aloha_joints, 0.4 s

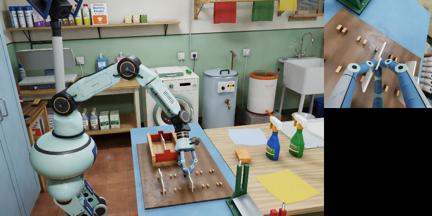R joints 20 52 86 121 -43 32, 503 -357 74, -7 -62 -78, -100 9 1, 8, tips 0 -12 147, 10 7 148, -10 6 147. Torso joints 307. Base. Camera 151 -1335 787, 22 91 -36, 97 -25 -3
[0.357, 0.907, 1.508, 2.120, -0.745, 0.551, 0.06, 0.000, -0.012, 0.147, 0.010, 0.007, 0.148, -0.010, 0.006, 0.147, 0.307, 0.000, 0.000, 0.000]

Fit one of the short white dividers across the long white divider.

[0.357, 0.908, 1.508, 2.119, -0.745, 0.551, 0.00, 0.000, 0.007, 0.137, -0.011, -0.007, 0.132, 0.010, -0.007, 0.133, 0.307, 0.000, 0.000, 0.000]
